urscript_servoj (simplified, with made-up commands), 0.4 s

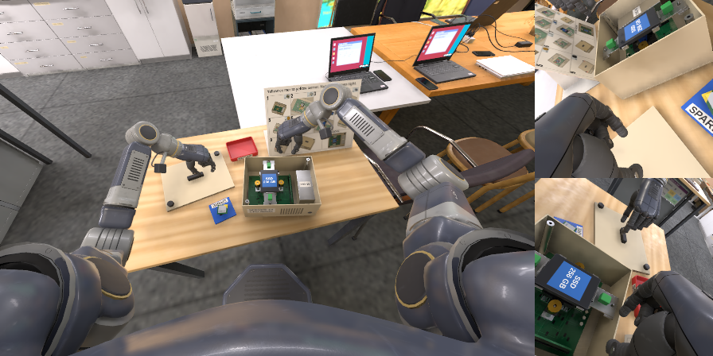R joints 33 68 -72 72 92 -76 -52, 537 -88 176, -1 -1 -100, 10 99 -1, 18, tips 15 24 125, 15 70 126, 7 43 74, -10 40 66, -21 39 60. L joints 50 45 -54 77 70 -89 -65, 506 227 103, 0 0 -100, -28 96 0, 22, tips 15 -21 125, 15 -73 126, 7 -43 74, -10 -40 66, -22 -39 60. Torso joints 585. Base. Head -2 57. Camera 104 -2 672, 54 -2 -84, -3 -100 0
right: servoj([0.5794, 1.1932, -1.2572, 1.2554, 1.6105, -1.3260, -0.9136])
right: rq_move(208)
right: set_thumb([0.015, 0.024, 0.125])
right: set_index([0.015, 0.070, 0.126])
right: set_middle([0.007, 0.043, 0.074])
right: set_ring([-0.010, 0.040, 0.066])
right: set_little([-0.021, 0.039, 0.060])
left: servoj([0.8642, 0.7829, -0.9439, 1.3390, 1.2251, -1.5502, -1.1353])
left: rq_move(196)
left: set_thumb([0.015, -0.021, 0.125])
left: set_index([0.015, -0.073, 0.126])
left: set_middle([0.007, -0.043, 0.074])
left: set_ring([-0.010, -0.040, 0.066])
left: set_little([-0.022, -0.039, 0.060])
set_torso([0.585])
set_base([0.000, 0.000, 0.0000])
set_head([-0.0306, 0.9993])

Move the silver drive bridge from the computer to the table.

right: servoj([0.4195, 1.1371, -1.2959, 1.1776, 1.5756, -1.2323, -0.9487])
right: set_middle([0.007, 0.043, 0.075])
right: set_little([-0.021, 0.039, 0.059])
left: servoj([0.7786, 0.7352, -0.9933, 1.5905, 1.2051, -1.5945, -0.9275])
left: rq_move(234)
left: set_thumb([0.016, -0.034, 0.122])
left: set_index([0.017, -0.059, 0.123])
left: set_middle([0.007, -0.043, 0.072])
left: set_ring([-0.010, -0.040, 0.064])
left: set_little([-0.021, -0.039, 0.058])
set_head([-0.0319, 0.9988])
